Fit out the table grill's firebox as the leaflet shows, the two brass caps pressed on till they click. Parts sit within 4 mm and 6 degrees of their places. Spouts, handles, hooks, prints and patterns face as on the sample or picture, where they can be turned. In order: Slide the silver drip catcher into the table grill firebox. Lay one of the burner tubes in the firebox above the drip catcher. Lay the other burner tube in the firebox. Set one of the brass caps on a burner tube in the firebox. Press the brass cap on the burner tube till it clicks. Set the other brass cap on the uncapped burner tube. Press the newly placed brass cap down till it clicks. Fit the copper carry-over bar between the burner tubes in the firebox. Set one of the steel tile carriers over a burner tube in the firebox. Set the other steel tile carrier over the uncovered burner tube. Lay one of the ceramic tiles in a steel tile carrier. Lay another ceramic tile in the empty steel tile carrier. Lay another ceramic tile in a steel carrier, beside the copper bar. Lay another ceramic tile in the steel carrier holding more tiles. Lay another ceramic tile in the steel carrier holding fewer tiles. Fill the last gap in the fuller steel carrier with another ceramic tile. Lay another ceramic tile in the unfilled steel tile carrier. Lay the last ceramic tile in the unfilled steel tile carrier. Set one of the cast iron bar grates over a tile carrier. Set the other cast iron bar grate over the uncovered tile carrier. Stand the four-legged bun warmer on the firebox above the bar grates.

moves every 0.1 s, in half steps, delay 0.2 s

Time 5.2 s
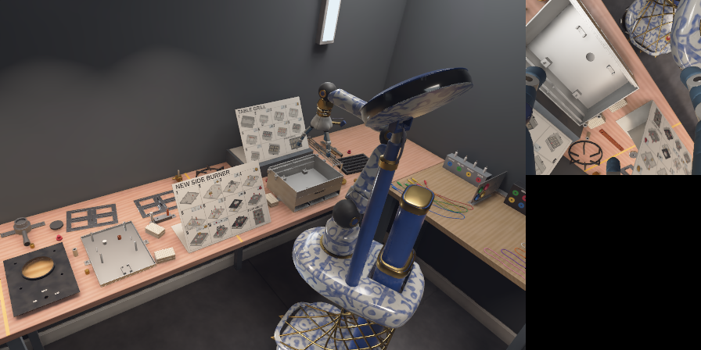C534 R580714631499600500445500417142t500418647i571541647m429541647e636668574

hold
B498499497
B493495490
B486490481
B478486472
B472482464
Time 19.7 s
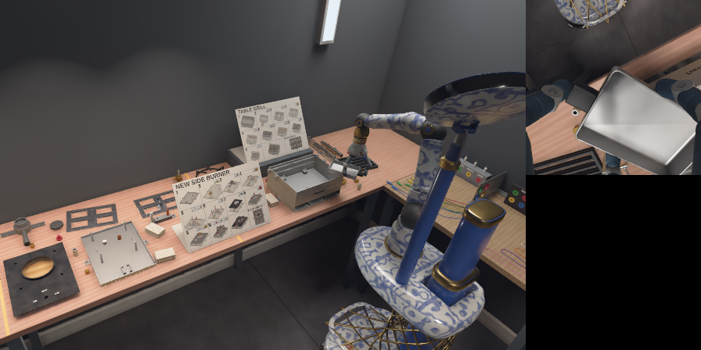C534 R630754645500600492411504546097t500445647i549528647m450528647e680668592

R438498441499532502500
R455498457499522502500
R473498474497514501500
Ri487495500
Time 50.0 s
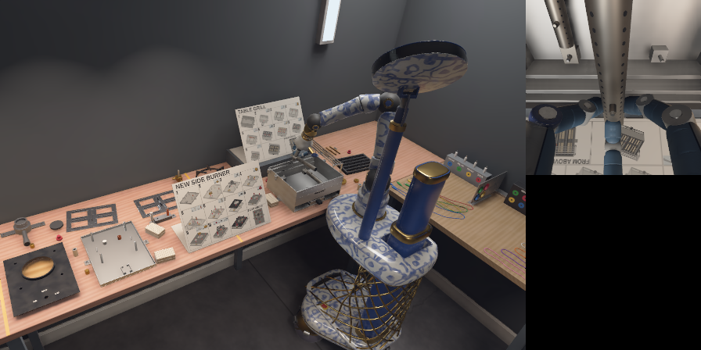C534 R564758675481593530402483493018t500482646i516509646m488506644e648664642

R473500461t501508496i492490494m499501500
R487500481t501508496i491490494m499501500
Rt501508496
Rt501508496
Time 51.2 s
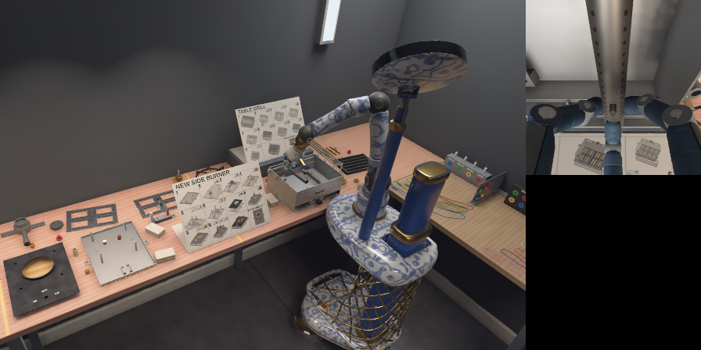C534 R555766661480592533402481493019t500482645i516509646m487507644e636665641

R502542501t501512494e481526542
R501526498502500501500t501511495m502498499e487520532
R500518500t501509496i490488493m500499500e492518525
R500516500t501507497i492490494m499501500e493516521
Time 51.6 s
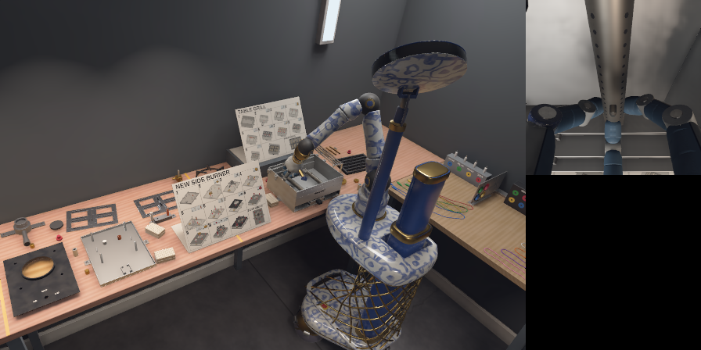C534 R555778661479591536402479494018t500482645i516509646m488507645e630671652

R500510500t501508497i491490494e496510513
Rt501510496i490489493m499501501
Rt501511495i488488492m500500501
Rt501512494i487487491m501500501
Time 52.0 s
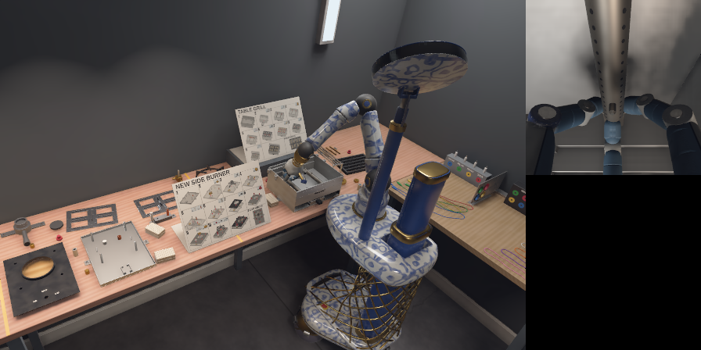C534 R555782661478590537402479494018t500481646i516509646m488506644e629674656

R500500500t501512494
Rt501512495
Rt501511495
hold
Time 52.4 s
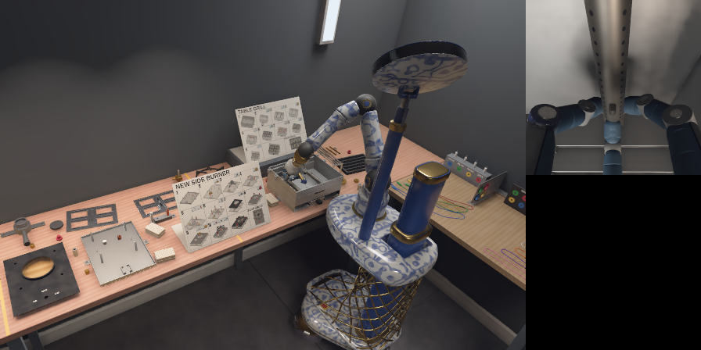C534 R555782661478590537402479494018t500482645i516509645m488506644e629674656

R500500500
R500500500500500500500
Rt501512494i487486491
hold
Rt501511495i487489492
Rt500505498i494494497
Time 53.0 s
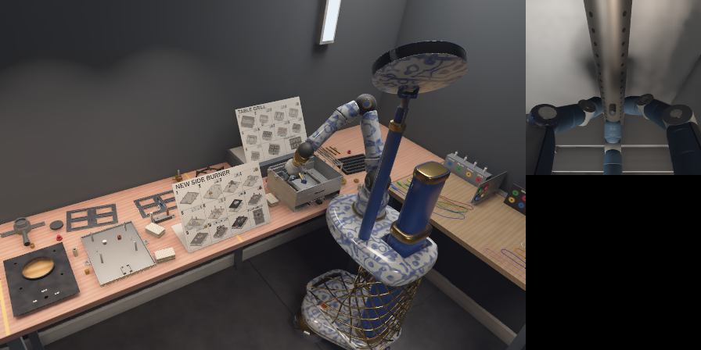C534 R555782661478590537402479493018t500482645i516509645m488506644e629674655

Rt500499500i500499500m499500500
Ri501500500
Rt500499500i501500500m498501500
Rt500498499i502501499m497502500
Rt500497500i503501500m496503501
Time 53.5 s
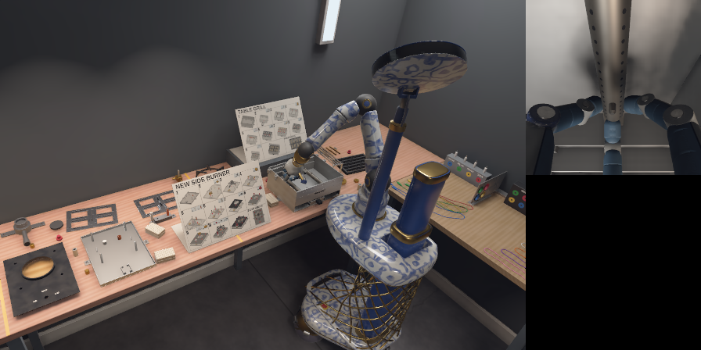C534 R555782661478590537402479494021t500479646i518510646m488506644e629674655

Rt500497500i503501500m495503501
Rt500499500i501501500m495503501
Rm494504501
Rm494504502
R500498500
R503496497m494504503e506504508
R503480497e516506514
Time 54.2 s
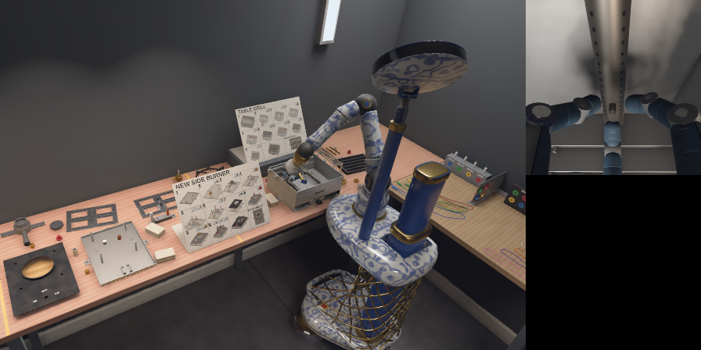C534 R555781660478590537402479494026t500477645i520512646m485508643e629674655

R499458502e528494503
R499428504t500499500i501500500e539480484
R497406503t500499501e549474474
R491404484498502499500t500498501i502501501m499501501
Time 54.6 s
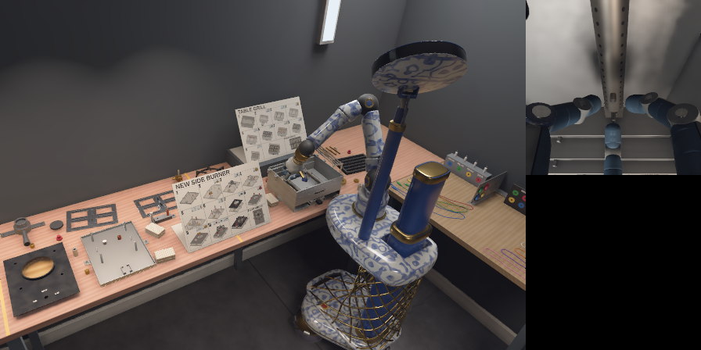C534 R556778660478591537402479493030t500477645i520512646m480511646e633673657

R479416455494504498500
R468438426491506495500m499501500
R463460405489506494500m499501500
R459472397489506496500
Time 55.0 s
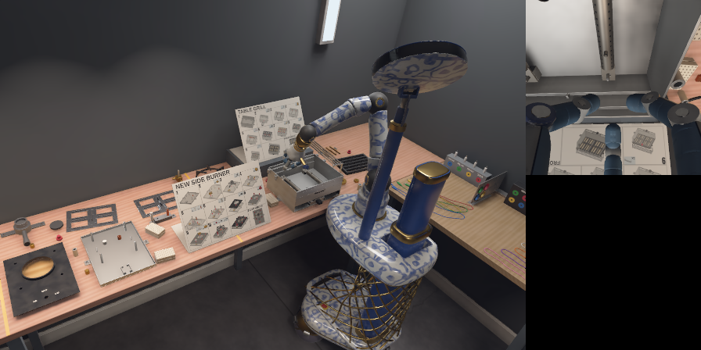C534 R553757656479591535402479495033t500475646i521512646m479512647e639669651

R470480426492506499500
R488490468496502501500
R499498496497500501500
hold
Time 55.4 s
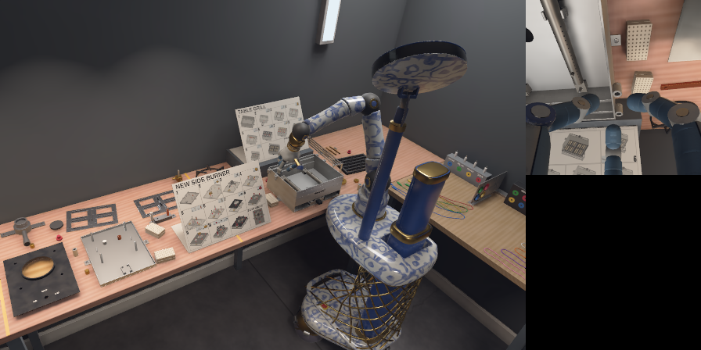C534 R546751638483594530402482500034t500475646i522512647m478513646e629668646

hold
hold
R500498500
R500490500499500502500
R501474498498502506500
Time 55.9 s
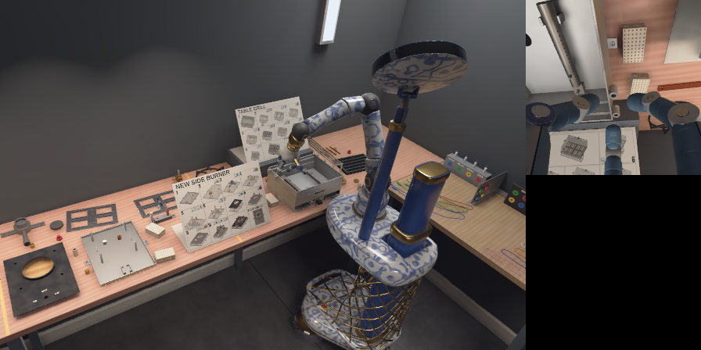C534 R546750636483594528402482501034t500475646i522512647m478513646e629668646

R502460494499504510500
R503448491498504512500
R503438484498504512500e542478464
R505436479500506513500e543474447
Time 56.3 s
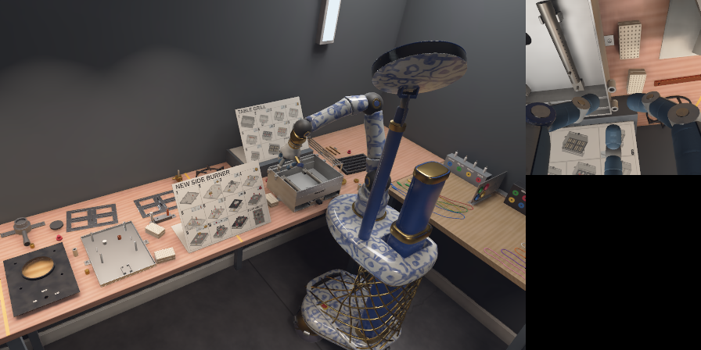C534 R546745635479594528403478503034t500475646i522512647m478513646e633667644

R506438468502504513500e540476439
R503446461502504511500e534478431
R499460453501502509500e523480421
R495478446503502505500e509484417
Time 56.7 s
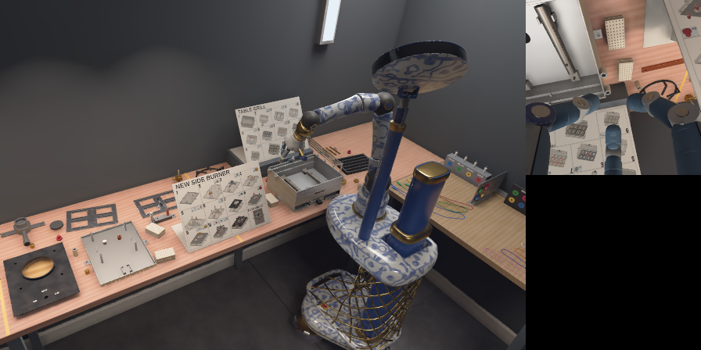C534 R546731630471591529405468506034t500475646i522512647m478513646e642662634

R490500442503500499500e492490417
R486522442500500494500e476498422
R483540446497500490500
R481556449493500489500e453506444
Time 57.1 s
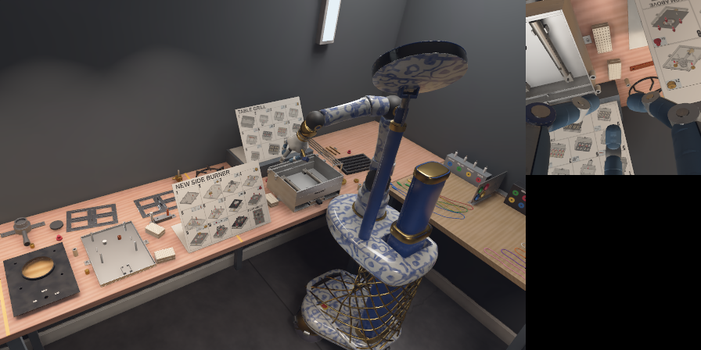C534 R545726619468590531407464507034t500475646i522512647m478513646e644658617

R481566456492502487500e447510457
R482570464491502484500e443514470
R485568470488502485500e446514480
R491562476486502487500e453512490
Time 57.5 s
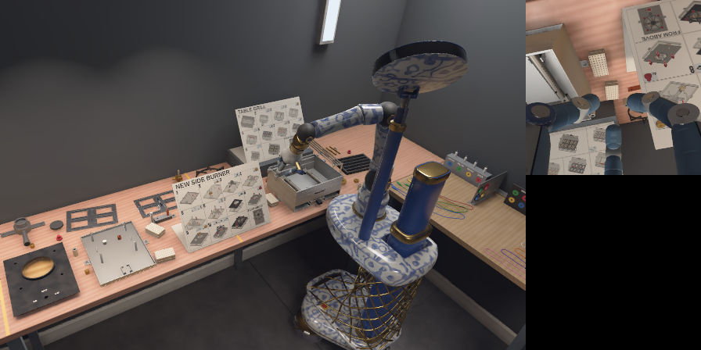C534 R541738608476593528404473509034t500475646i522512647m478513646e634660604

R496552482487502489500e461512497
R496540486490502492500e470510500
R498524489493502496500e480506502
R499510496
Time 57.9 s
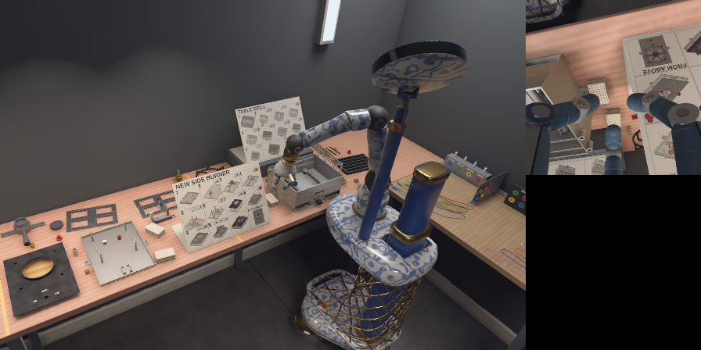C534 R539752602487597520402484512034t500475646i522512647m478513646e623663601

hold
hold
hold
R500500500
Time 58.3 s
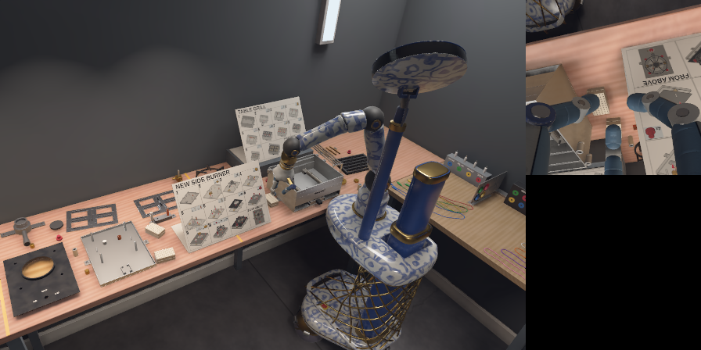C534 R539755600489598517402486514034t500475646i522512647m478513646e621664601

B500502500
B500505500
B500508500
B500511500
B500515500
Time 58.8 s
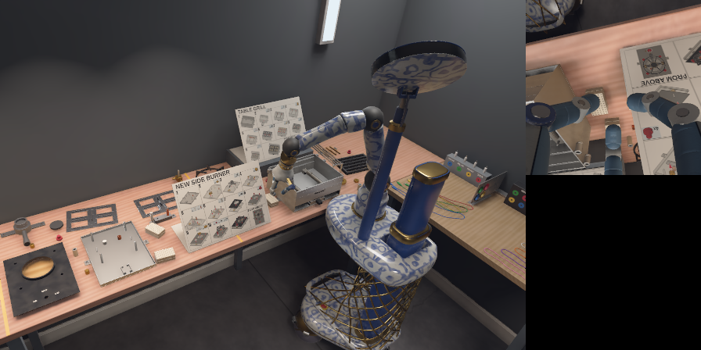C534 R538755600489598517402486514034t500475646i522512647m478513646e620664600

B500518500
B500521500
B500524500
B499527500
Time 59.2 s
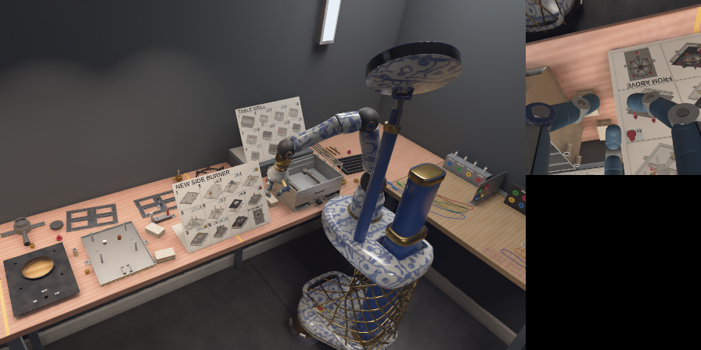C534 R533755597489598517402486514034t500475646i522512647m478513646e615664597

B499530500
B500533500
B500535500
B500537500
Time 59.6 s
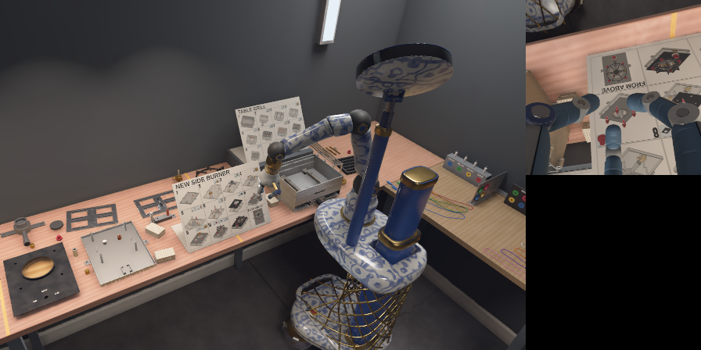C534 R523755590489598517402486514034t500475646i522512647m478513646e605664591

B500539500
B500541500
B499543500
B499544500
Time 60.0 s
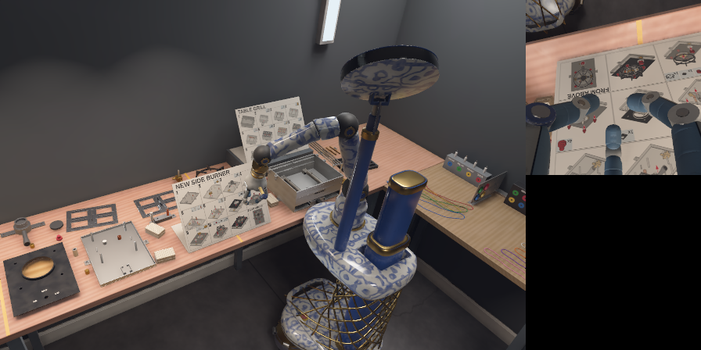C534 R508755580489598517402486514034t500475646i522512647m478513646e592664582

B500546500
B500547500
B499548500
B499549500
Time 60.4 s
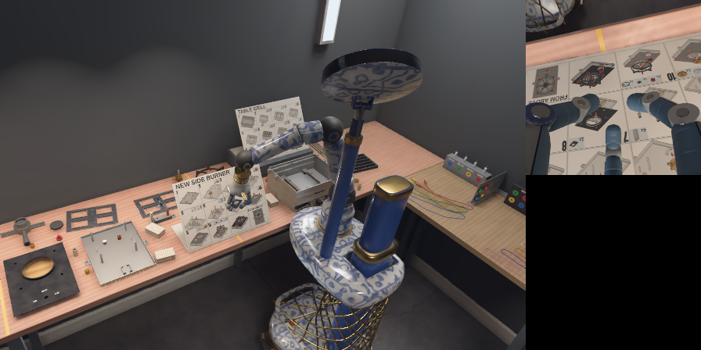C534 R493755571489598517402486514034t500475646i522512647m478513646e576664572

B500550500
B500549500
B500549500
B499549500
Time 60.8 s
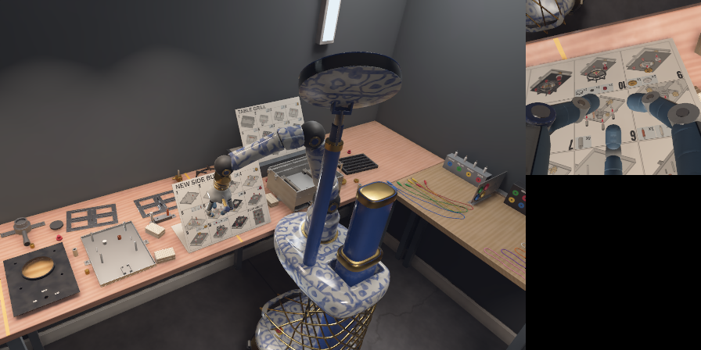C534 R473755558489598517402486514034t500475646i522512647m478513646e558664560

B499549500
B500548500
B500546500
B500545500
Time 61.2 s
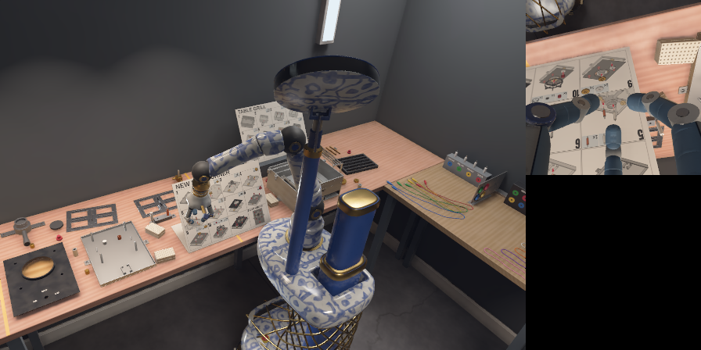C534 R457755548489598517402486514034t500475646i522512647m478513646e540664548

B499544500
B499543500
B500541500
B500539500
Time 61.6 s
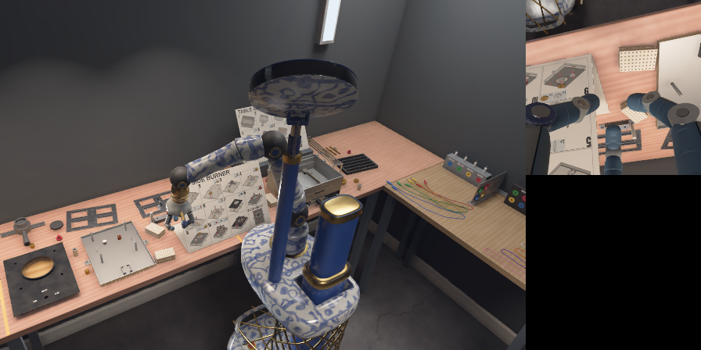C534 R439755536489598517402486514034t500475646i522512647m478513646e523664538

B500537500
B499534500
B500532500
B500529500
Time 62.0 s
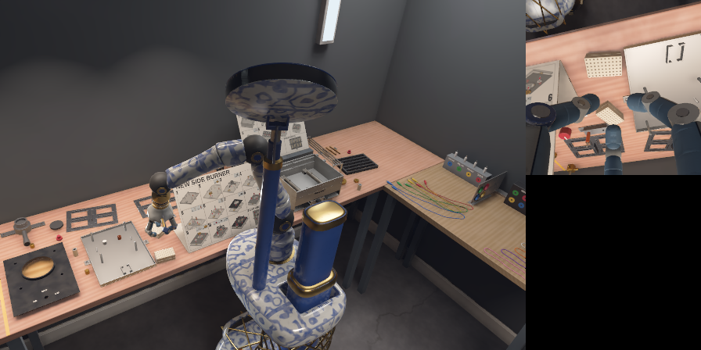C534 R425755527489598517402486514034t500475646i522512647m478513646e508664528

B500526500
B499523500
B500521500
B500518500
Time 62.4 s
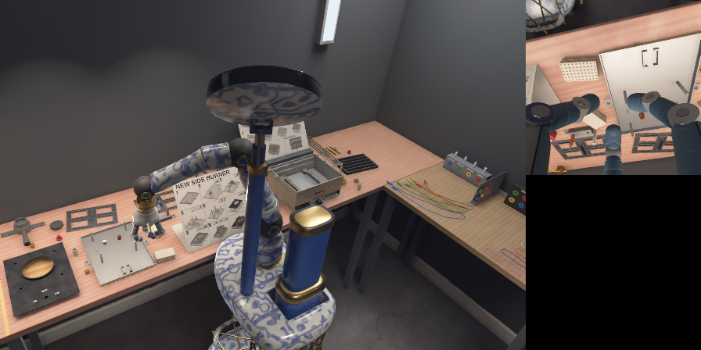C534 R414755520489598517402486514034t500475646i522512647m478513646e498664521

B500514500
B500510500
B500507500
B500504500
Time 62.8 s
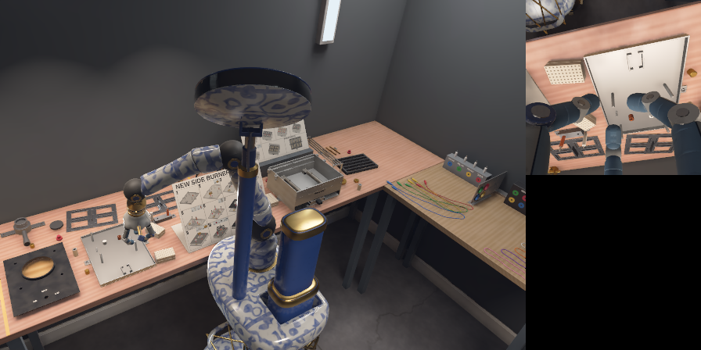C534 R408755516489598517402486514034t500475646i522512647m478513646e491664517

hold
hold
hold
hold
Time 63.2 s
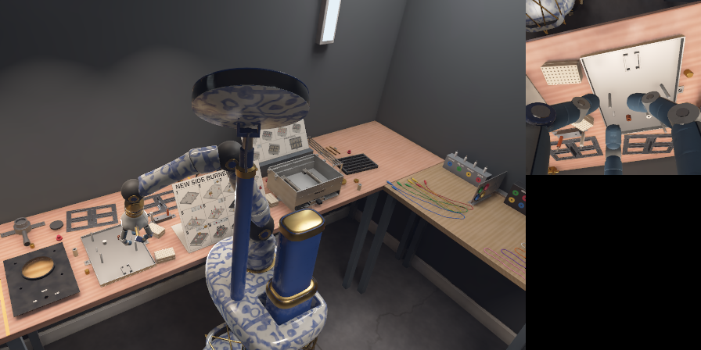C534 R407755516489598517402486514034t500475646i522512647m478513646e489664516

R482506498498504499500t500502500i498499500m502499500
R461514495496508499500t500503499i496498498m504498498
R437524491494512498500t500510496i487493494m513492494
R422528488491516497500t500501500i499499500m501499500
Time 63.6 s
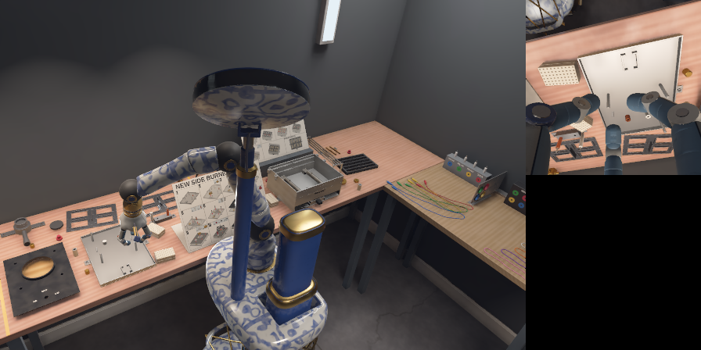C534 R405756515489598516402487516033t500476646i521512647m479512646e488664515

R411532489491518497500t500506498i492496497m507496497
R405534489490518499500t500496502i505503503m495503503
R405534489490518499500t500497502
R405534489490518499500
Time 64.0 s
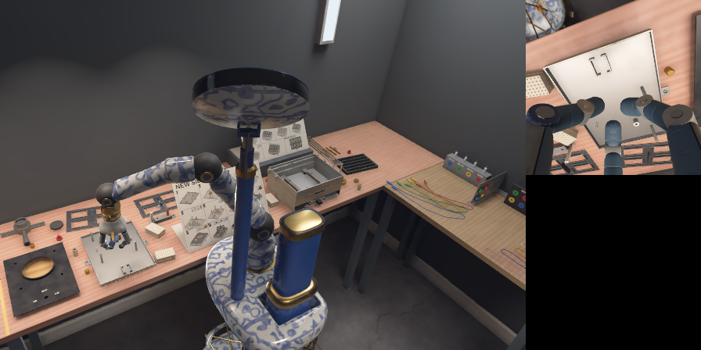C534 R390762513494599512404491526020t500481645i515508644m485508644e471673512

R409534488489518501500
R419530489489516501500
R437522493491514501500
R455516495495510503500
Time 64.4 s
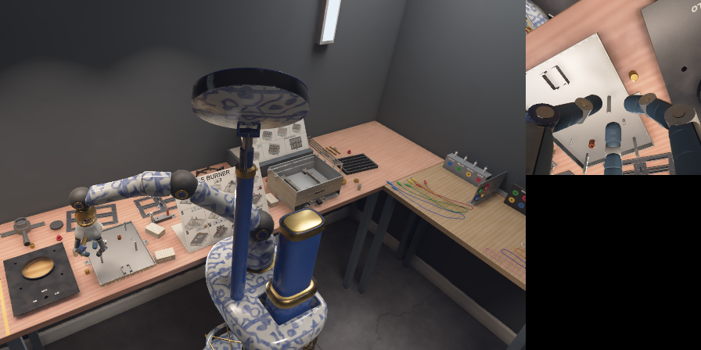C534 R368770510497600505409495541028t500478647i519511646m481511646e452691512

R478506497
hold
hold
hold
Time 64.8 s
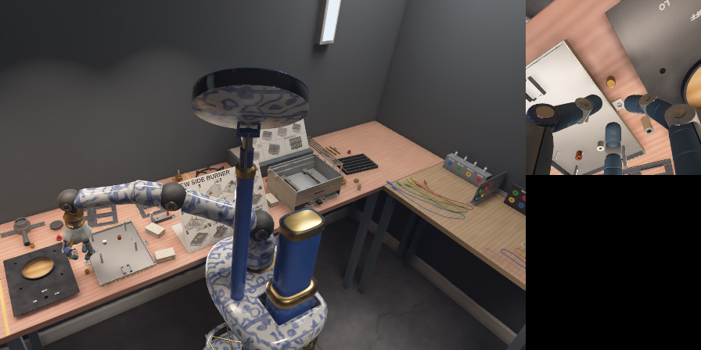C534 R360773509497600502411496546028t500478647i519511646m481511646e443705513

R500500500
R500508500
R502524501501500504500
R504542499504500508500
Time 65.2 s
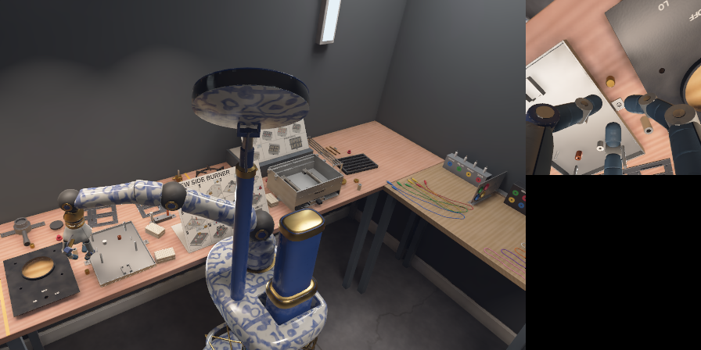C534 R360773509497600502411496546028t500478647i519511646m481511646e443704513

R504558499505500510500
R503562499503500510500
R502558501503500505500
R502548501
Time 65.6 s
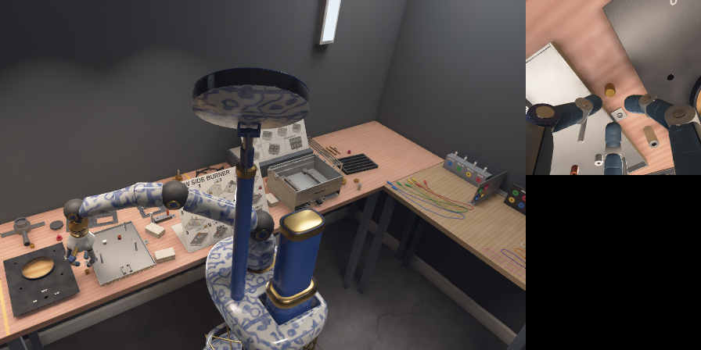C534 R360783509491600504412490546028t500478647i519511646m481511646e445702511

R502538501501500503500
R502524501
hold
hold
